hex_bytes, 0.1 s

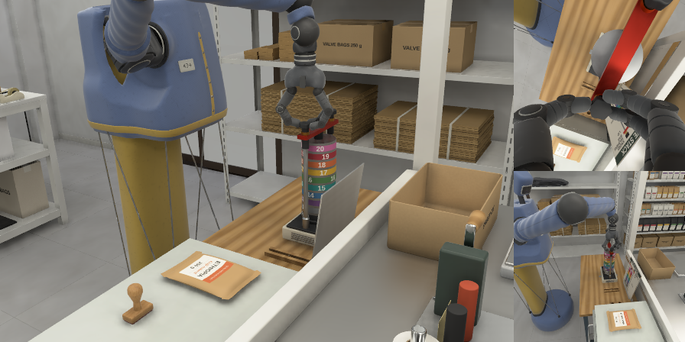R 120 426 1442, -1 100 -1, 97 1 -22, 21, tips 0 -23 157, 15 14 158, -15 25 161. Base. Camera 1556, -1 36 93, 100 4 0

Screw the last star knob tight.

8048037FE7F48039B2FAF8008008008007EB8058008008007FF803803
